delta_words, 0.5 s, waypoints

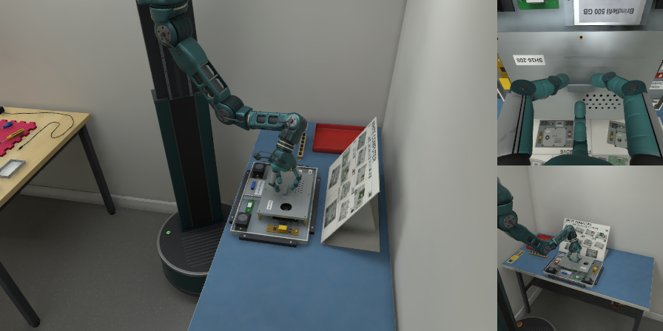R 79 954 1097, 0 100 -1, 68 1 73, 42, tips 0 -26 152, 22 13 152, -30 18 152. Base. Camera 1043, -3 62 79, 100 5 0

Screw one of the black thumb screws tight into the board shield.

R up 18 close 6t500500500i500500500m508495500 B500500500
